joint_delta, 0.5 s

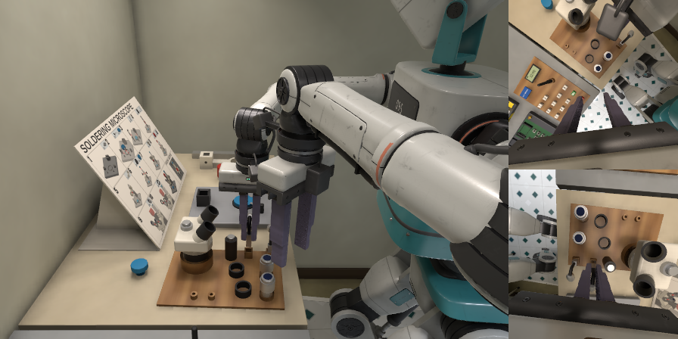R joints 90 -2 -93 77 -90 87 -16, 435 83 68, 1 0 -100, 100 9 0, 11. L joints 116 65 -99 128 -73 95 28, 340 260 179, 0 0 -100, -57 -82 0, 50. Torso joints 279. Base. Camera 344 713 535, 12 -89 -43, -99 -15 3

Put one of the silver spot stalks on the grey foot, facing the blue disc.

R533622522589530529850489 L491513496526488491511500 B500500500
